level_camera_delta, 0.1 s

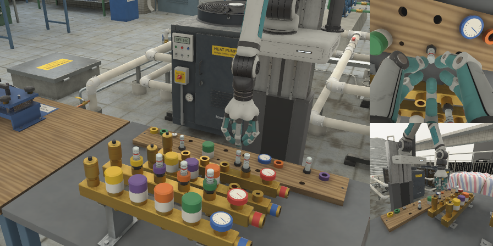R 180 593 1044, 0 100 0, 33 0 -95, 27, tips 0 -21 146, 21 -7 147, 13 17 146, -12 17 147, -20 -7 146. Base. Camera 712, 0 45 89, 100 0 0

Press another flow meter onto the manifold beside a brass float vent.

R501500500500500500501t500500500i500500500m501500500r500500499l500500500 B500500500
